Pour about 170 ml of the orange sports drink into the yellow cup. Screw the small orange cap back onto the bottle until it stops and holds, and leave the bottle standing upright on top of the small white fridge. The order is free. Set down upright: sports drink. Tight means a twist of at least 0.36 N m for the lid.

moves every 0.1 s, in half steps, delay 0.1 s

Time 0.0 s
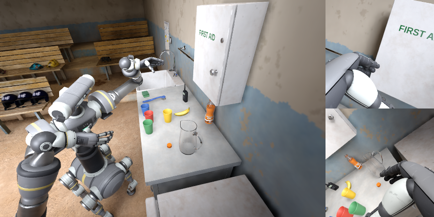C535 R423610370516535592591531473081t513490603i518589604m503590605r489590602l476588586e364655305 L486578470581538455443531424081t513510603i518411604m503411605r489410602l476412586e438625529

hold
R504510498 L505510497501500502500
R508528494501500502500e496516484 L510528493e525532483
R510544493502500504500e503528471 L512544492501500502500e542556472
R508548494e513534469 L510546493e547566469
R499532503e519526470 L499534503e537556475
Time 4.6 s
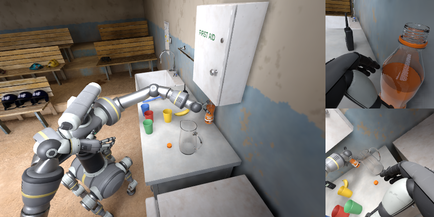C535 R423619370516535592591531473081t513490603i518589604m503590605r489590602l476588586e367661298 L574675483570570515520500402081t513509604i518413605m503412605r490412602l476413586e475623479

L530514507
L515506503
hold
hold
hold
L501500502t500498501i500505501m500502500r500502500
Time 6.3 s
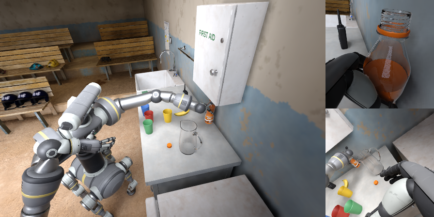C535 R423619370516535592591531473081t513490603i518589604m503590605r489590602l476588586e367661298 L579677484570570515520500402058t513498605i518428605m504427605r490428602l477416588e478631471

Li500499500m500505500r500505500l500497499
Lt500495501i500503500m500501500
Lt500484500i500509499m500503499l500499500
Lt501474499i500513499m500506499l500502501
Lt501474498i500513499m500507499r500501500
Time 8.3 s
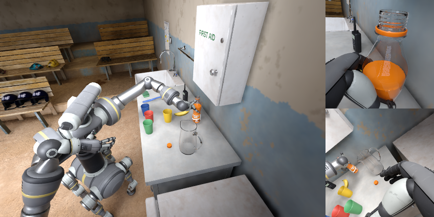C535 R423619370516535592591531473081t513490603i518589604m503590605r489590602l476588586e367661298 L551671482572569506509500400049t512494605i517433605m503432605r489436602l477420590e463619502

L435492495500510500500i500513498l500506502e463532555
L455494496500508500500e473526536
L477496498e487516518
Le496510506
hold
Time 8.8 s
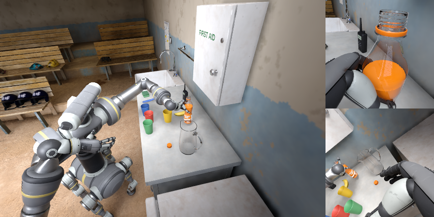C535 R423619370516535592591531473081t513490603i518589604m503590605r489590602l476588586e366661298 L536670481572569500500500400049t512494605i517433605m503433605r489436602l477426592e454627515

hold
hold
hold
R498496501 L498492501
R493480504499500498500e489480505 L496474502499500498500e494482501
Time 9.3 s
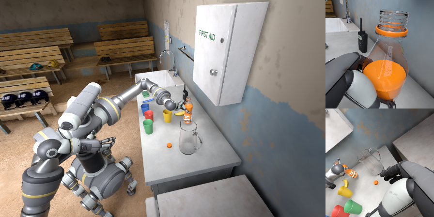C535 R423619370516535592591531473081t513490603i518589604m503590605r489590602l476588586e367661298 L536670481572569500500500400048t512494605i517433605m503433605r489436602l477427592e454627515

R489462505498500496500e476462514 L495456503e490452498
R488446506498500496500e470448520 L493440504498500496500e488428495
R491442505e472444521 L493438504e487426493
R502450499500500500500e475448522 L498446501e488428490
R504458498e475456522 L500456500e491432487
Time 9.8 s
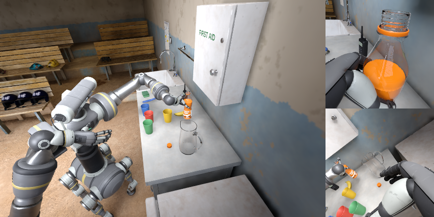C535 R421608372516536592592528473081t513490603i518589604m503590605r489590602l476588586e362650301 L535658482574568499500499400048t512494605i517433605m503433605r489436602l477427592e451615515

R500462500e472458521 L497458499e492436484
R499460498e474458520 L497458499e492440484
R501464497e475460522 L499462498e492444484
R504464496501500502500e477458521 L502464499e493446481
R505466497e477458521 L501464497501500502500e495448480
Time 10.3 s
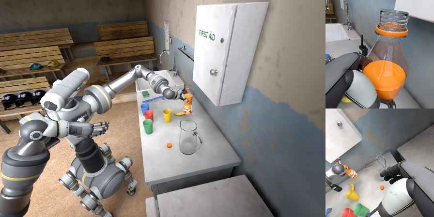C535 R421596371516536592592529473081t513490603i518589604m503590605r489590602l476588586e354636308 L535646481573568499500499400048t512494605i517433605m503433605r489437602l477427592e449595510

R504474496501500502500e474462520 L501472497e495454478
R506488495502502504500e477474516 L503488496502500504500e499468480
R508500494e488490508 L504502498
L502504499
hold
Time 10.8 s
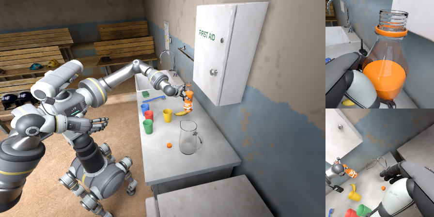C535 R423592370516535592591531473081t513490603i518589604m503590605r489590602l476588586e349631311 L536642481572570500500500400048t512494605i517433605m503433605r489437602l477427592e449588505

hold
hold
R505502511497496499500 L489494510502508504500
R519510520495494498500 L485498519505516506500
R530512532491494496500 L478496531509524509500
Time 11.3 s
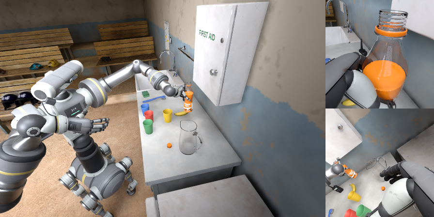C535 R424592371515535592591531473081t513490603i518589604m503590605r489590602l476588586e351631311 L535642481571570499498501400048t512494605i517433605m503433605r489437602l477427592e448589507

R536514540488492495500 L471496535513530512500
R540516543487490497500 L469496536513532513500
R541518542487492497500 L471498535513532513500
R539518541488492495500 L472496537513532512500
R537518542488490495500 L471496535513532512500
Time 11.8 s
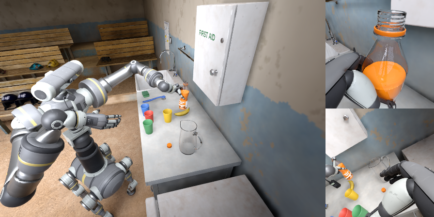C535 R433597380509544589594525478081t513490603i518589604m503590605r489590602l476588586e361630316 L529643490562578490471510405048t512494605i517433605m503433605r489437602l477427592e438596525

R540516543488490495500 L472498530513534513500
R541516542488492495500 L475498526513534513500e463660523
R541518542487492497500 L475498531513532513500e465626506
R539518541487492497500 L473496536515532512500e463582507
R537516542488490495500 L472496534514534511500e464552509
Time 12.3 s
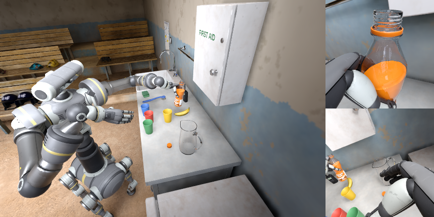C535 R444602392503554584597520484081t513490603i518589604m503590605r489590602l476588586e373629323 L521643498547586483443515419049t513494605i517433605m503433605r489437602l477427592e427631535

R539518541488490495500 L473498531515534512500e470540506
R540518540488492495500 L475496531515532512500t500477497m500506499r501503500e475532504
R539518541488492495500 L473496531515532512500e474524506
R540516543487490496500 L473496531513532513500e475516508
R540518543487490497500 L473498531513532513500e478510509
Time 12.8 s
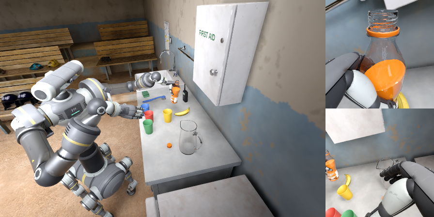C535 R456608404498564577599513491081t513490603i518589604m503590605r489590602l476588586e385625333 L513644508530594483418516445048t513493605i517433605m503432605r489437602l477427592e417643537

R540518543489492496500 L475498531513532513500
R538518539489492496500 L475498531515534512500
R530512532491494496500 L473498531515534512500
R520508521494496496500 L472502532515532512500
R510504511 L472506530516530514500
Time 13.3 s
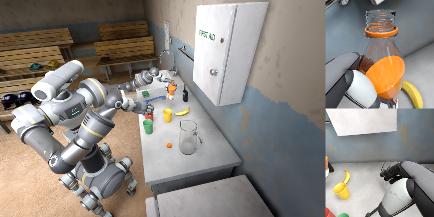C535 R465612413495570571599510497081t513490603i518589604m503590605r489590602l476588586e391623341 L506644516516598487405512471048t513493605i517432605m503432605r489437603l477427592e413645539

L474512529518530513500
R500500500500500500500 L474524529522528513500
R497498499 L476536528526526511500
L481558521530520507500
L486580512533512503500
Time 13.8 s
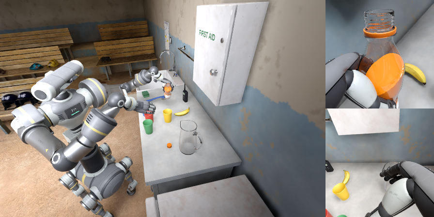C535 R466613414494572570600510498081t513490603i518589604m503590605r489590602l476588586e392622342 L499651524502600503400502499048t513493605i517432605m503432605r489437603l477427592e409647540

L491596505535506502500e465514506
R500500500 L497598499536502500500t499478498i500514498m501507499e471510506
L499580498529500499500e483508502
L501554497520500499500e491506500
L499524498511500499500t498478497m500507498r500501499e496502500
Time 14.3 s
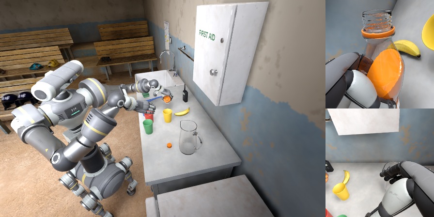C535 R466613414494572570600510498081t513490603i518589604m503590605r489590602l476588586e392622342 L497674527501595532400500505048t513493605i518432605m503433606r490437602l477427592e401651541

L497506499e496500502
hold
Lr501504499
hold
L500496500502500499500
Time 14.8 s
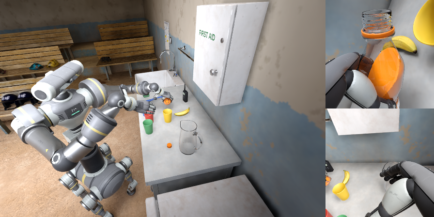C535 R466613414494572570600510498081t513490603i518589604m503590605r489590602l476588586e392623342 L497678527502593536400500505048t513493605i518432605m503433605r490437602l477427592e401651541

R498498501
R497498499
hold
hold
hold
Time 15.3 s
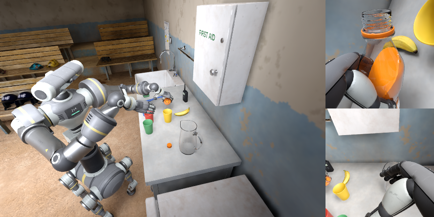C535 R466613414494572570600510498081t513490603i518589604m503590605r489590602l476588586e392622342 L497678527502593537400500505048t513493605i518432605m503433605r490438602l477427592e401651541

R500500500
L499492498502500499500
L497484495506502499500
L497488495513502500500
L500504496521502498500
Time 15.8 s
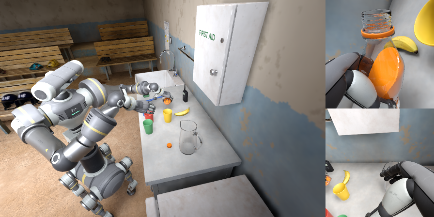C535 R466613414494572570600510498081t513490603i518589604m503590605r489590602l476588586e392622342 L497677527503592538400501506048t513493605i518432605m503433605r490438602l477427592e401651541

L501518497528500497500
L500522500530500498500
L499512503529500499500
L499498503526500498500t501474495i499516497m500509498r500502500
L500488500521500498500
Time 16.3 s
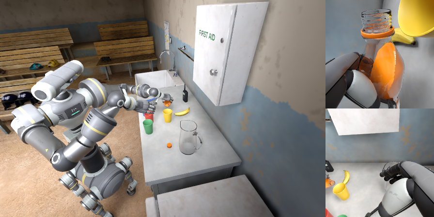C535 R466613414494572570600510498081t513490603i518589604m503590605r489590602l476588586e392622342 L497680527504581558400501506048t513493605i518432605m503433605r490438602l477427592e403648542

L500488500515500499500
L500490500509500500500t500473495i499517497m500510498r500503500
L499492498506500499500
L499490498506500499500
L500490500508500498500
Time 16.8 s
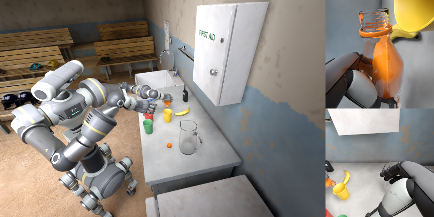C535 R466613414494572570600510498081t513490603i518589604m503590605r489590602l476588586e392622342 L497678528505574568400501506047t515493604i518432605m503433606r490438602l477427592e405646542

L500490500509500500500
L497492499507500501500
L499492498506500499500i499518497m500510498r500503499
L499492498506500499500
L499492498506500499500
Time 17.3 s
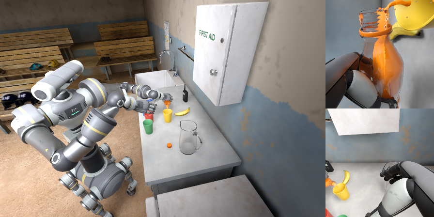C535 R466613414494572570600510498081t513490603i518589604m503590605r489590602l476588586e392622342 L497676528505569572400501506047t515493604i518433605m503434606r490439602l477427592e406645542

hold
hold
hold
hold
L499496498503500501500
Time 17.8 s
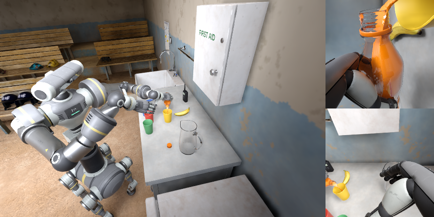C535 R466613414494572570600510498081t513490603i518589604m503590605r489590602l476588586e392622342 L497675528506568574400501506047t515493604i518433605m503434606r489439602l477427592e406644542

hold
L499496498504500500500
L500494500504500500500
L500494500503500501500
hold
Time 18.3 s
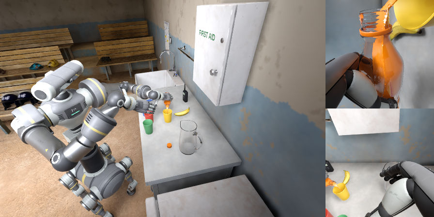C535 R466613414494572570600510498081t513490603i518589604m503590605r489590602l476588586e392622342 L497675528506566575400501506047t515493604i518433605m503434606r489439602l477427592e407644542

L499498498
hold
hold
hold
hold
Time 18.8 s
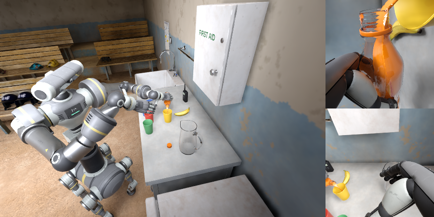C535 R466613414494572570600510498081t513490603i518589604m503590605r489590602l476588586e392622342 L497675528505566575400501506047t515493604i518433605m503434606r489439602l477427592e407644542

hold
hold
hold
hold
hold
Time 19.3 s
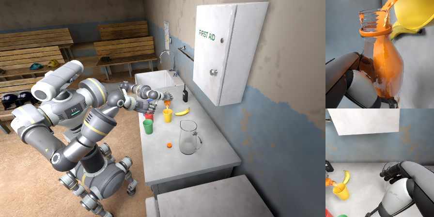C535 R466613414494572570600510498081t513490603i518589604m503590605r489590602l476588586e392622342 L497675528505566575400501506047t515493604i518433605m503434606r489439602l477427592e407644542

hold
hold
hold
hold
L500496500502500499500
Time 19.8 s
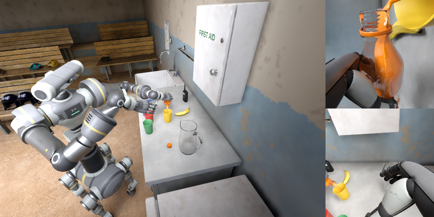C535 R466613414494572570600510498081t513490603i518589604m503590605r489590602l476588586e392622342 L497675528505566575400501506047t515493604i518433605m503434606r489439602l477427592e407644542

L500496500504500498500
L499496498
L499496498504500500500
hold
hold
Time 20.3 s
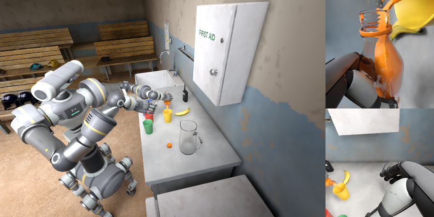C535 R466613414494572570600510498081t513490603i518589604m503590605r489590602l476588586e392622342 L497674528506564577400501506047t515493604i518433605m503434606r489439602l477427592e407643542

hold
hold
hold
L500504500489500501500e496498502
L500514500479500502500
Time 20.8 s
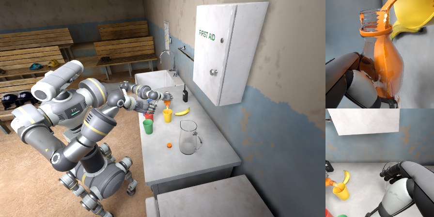C535 R466613414494572570600510498081t513490603i518589604m503590605r489590602l476588586e392622342 L497674528506564577400501506047t515493604i518433605m503434606r489439602l477427592e407643542

L500524500471500501500
L499524498467500501500
L498506496463500503500
L498486496463500503500
L501476497470500502500
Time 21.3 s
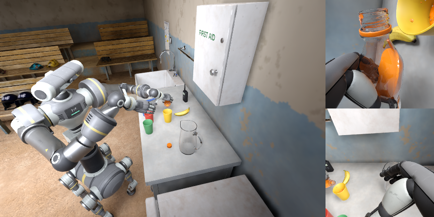C535 R466613414494572570600510498081t513490603i518589604m503590605r489590602l476588586e392622342 L497680527504582557400501506047t516493604i518433605m503434606r489439602l477427592e403648542

L499478498477500503500
L499486498487500502500
hold
L500496500
hold
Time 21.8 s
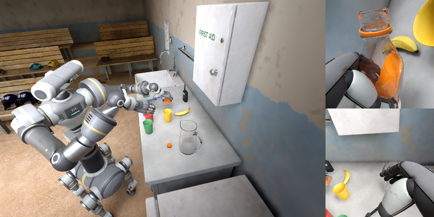C535 R466613414494572570600510498081t513490603i518589604m503590605r489590602l476588586e392622342 L497676526503591541400500506047t515493604i518433605m503434606r489439602l477427592e402650541

hold
hold
hold
hold
hold
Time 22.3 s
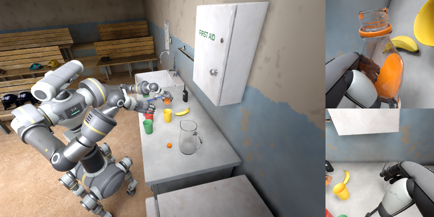C535 R466613414494572570600510498081t513490603i518589604m503590605r489590602l476588586e392622342 L497676526503591541400500506047t515493604i518433605m503434606r489439602l477427592e402650541

hold
hold
hold
hold
hold
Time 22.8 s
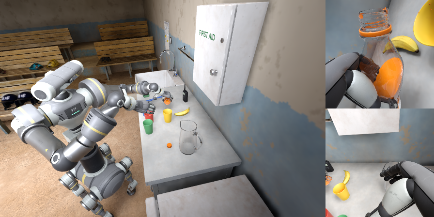C535 R466613414494572570600510498081t513490603i518589604m503590605r489590602l476588586e392622342 L497676526503591541400500506047t515493604i518433605m503434606r489439602l477427592e402650541

hold
hold
L500506500511500499500
L500516500521500498500
L500520500529500496500
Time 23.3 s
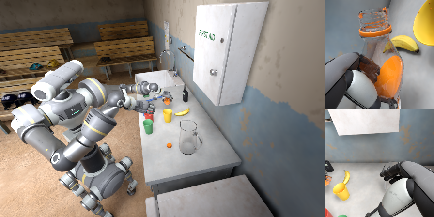C535 R466613414494572570600510498081t513490603i518589604m503590605r489590602l476588586e392622342 L497677527503589545400500506047t515493604i518433605m503434606r489439602l477427592e402649541

L499518503532500497500
L499504503532500497500
L500486500530500498500
L500478500526500498500
L500478500521500498500e515478503
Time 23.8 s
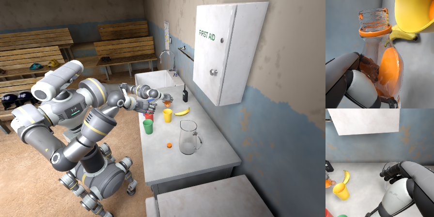C535 R466613414494572570600510498081t513490603i518589604m503590605r489590602l476588586e392622342 L497679528505575566400501506047t516493604i518433605m503434606r489439602l477427592e405647542

L499482498518500500500e513478504
L498486496513500500500
L499490498511500499500
L502490499509500500500
L500492500506500499500
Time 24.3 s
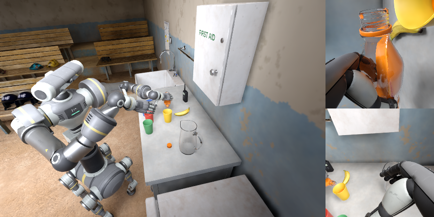C535 R466613414494572570600510498081t513490603i518589604m503590605r489590602l476588586e392622342 L497674528506564576400501506047t515493604i518433605m503434606r489439602l477427592e407643542

L499494498504500500500
hold
hold
hold
L500498500
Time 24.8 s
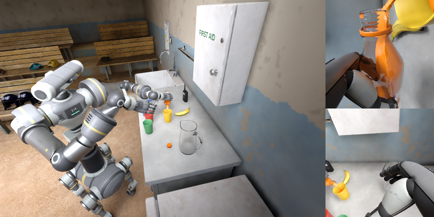C535 R466613414494572570600510498081t513490603i518589604m503590605r489590602l476588586e392622342 L497673528506562578400501506047t515493604i518433605m503434606r489439602l477427592e408642542

hold
hold
hold
hold
hold
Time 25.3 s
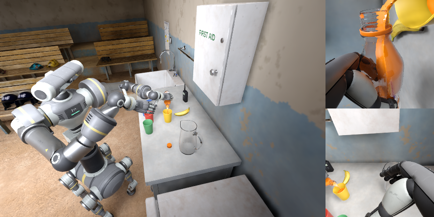C535 R466613414494572570600510498081t513490603i518589604m503590605r489590602l476588586e392622342 L497673528506562578400501506047t515493604i518433605m503434606r489439602l477427592e408642542

hold
hold
hold
hold
hold
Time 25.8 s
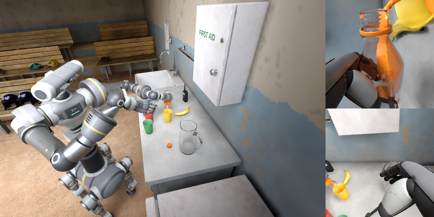C535 R466613414494572570600510498081t513490603i518589604m503590605r489590602l476588586e392622342 L497673528506562578400501506047t515493604i518433605m503434606r489439602l477427592e408642542

hold
hold
hold
hold
hold
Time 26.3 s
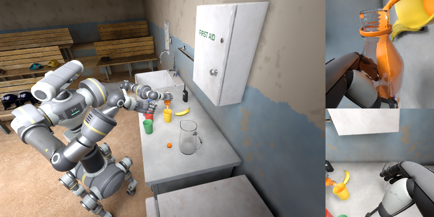C535 R466613414494572570600510498081t513490603i518589604m503590605r489590602l476588586e392622342 L497673528506562578400501506047t515493604i518433605m503434606r489439602l477427592e408642542

hold
L497500499499500498500
L497508499491500500500
L498516501480500501500
L501524502471498501500
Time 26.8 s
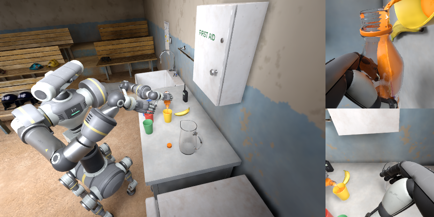C535 R466613414494572570600510498081t513490603i518589604m503590605r489590602l476588586e392622342 L497674528506564577400501507047t515493604i518433605m503434606r489439602l477427592e407643542

L500526500465500502500
L501512497463500503500
L500494496465500502500
L500482496470500502500
L499480498477500503500e494502501
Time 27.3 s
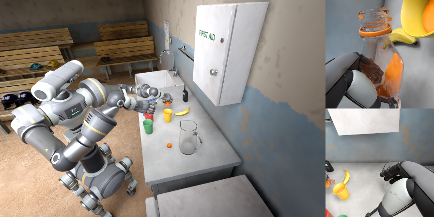C535 R466613414494572570600510498081t513490603i518589604m503590605r489590602l476588586e392622342 L497679527504584553400501505047t515493604i518433605m503434606r489439602l477427592e403649541

L500486500487500502500e496500502
Le499496503
hold
hold
hold
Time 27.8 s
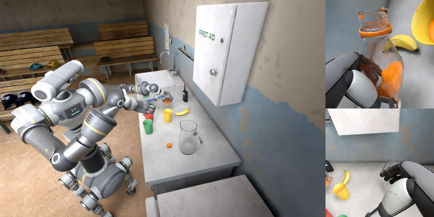C535 R466613414494572570600510498081t513490603i518589604m503590605r489590602l476588586e392622342 L497677526503590543400501505047t515493604i518433605m503434606r489439602l477427592e402649541

R498508487499502498500 L498468501489502501500
R499520471499506498500 L500436500476502501500
R496530457501508497500 L500408500469500500500
R496538448501510497500 L499396498465500502500
R498542443501512497500 L494396488463500503500
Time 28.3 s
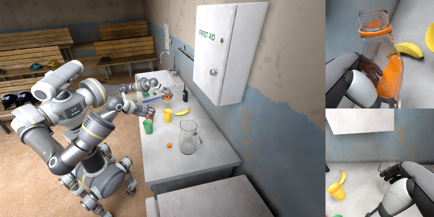C535 R466617408499572570599508494081t513490603i518589604m503590605r489590602l476588586e388627337 L497663526503597526400501506047t515493604i518433605m503434606r489439602l477427592e405648541

R500542442501512497500 L488408472466500504500
R499542445499512498500 L478432444468498503500e519490497
R497542445499510498500 L471456421470498502500e510498497
R498540443501510497500 L465476408471498501500e505510493
R498540443501512497500 L462486403476498501500e503516492
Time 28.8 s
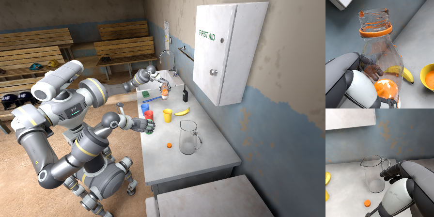C535 R466628394507572570599506484081t513490603i518589604m503590605r489590602l476588586e380634331 L493645514501600497400501505047t515493604i518433605m503434606r489439602l477427592e409646540

R499540445500512496500 L461492401476498501500e502510495
R497542445500512496500 L462492403476498501500
R499542445501512497500 L463494404476498501500
R499540445501512497500 L464492402476498501500
R499542445501512497500 L464492402474498502500
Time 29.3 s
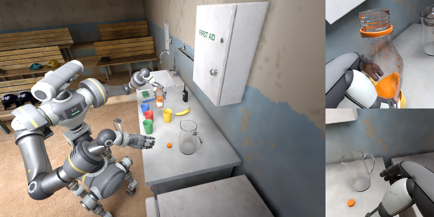C535 R466639379517571569596503473081t513490603i518589604m503590605r489590602l476588586e370641325 L483643487500597475400501503047t515493604i518433605m503434606r489439602l477427592e410650538

R497542445501510497500 L465494401477500503500
R499544445499510498500 L468498402477502503500
R502546450499512498500 L472500400479504502500
R504554464501512497500 L477502397480508501500
R509560478501510497500 L482506397483512502500e538460499
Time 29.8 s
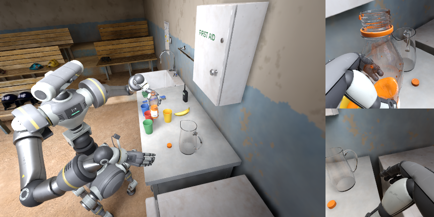C535 R466650365525570567593501464081t513490603i518589604m503590605r489590602l476588586e361647322 L474642460498589455400500503047t514493604i518433605m503434606r489439602l477427592e415649536

R515558503 L488510396483516502500e544444498
R518550527499502498500 L492512401486518503500
R512534528 L499512427492516502500
R505514513 L503508453496512500500
R501506506 L504504469497508499500
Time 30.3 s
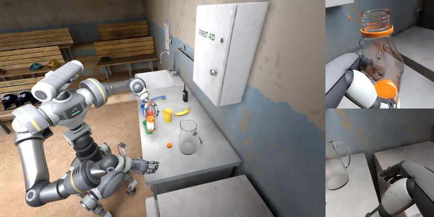C535 R469664366530570565591500459081t513490603i518589604m503590605r489590602l476588586e361654325 L470645434490583445401499517047t514493604i518433605m503434606r489439602l477427592e427633535

R501506506 L505504470497508499500t502472495m501510498e518400500
R504508507 L505506470497508499500e516348492
R503506505 L504506473498508501500e516354478
R500506504 L504510464498512501500e525384456
Re501506506 L512518440498522501500e543394425
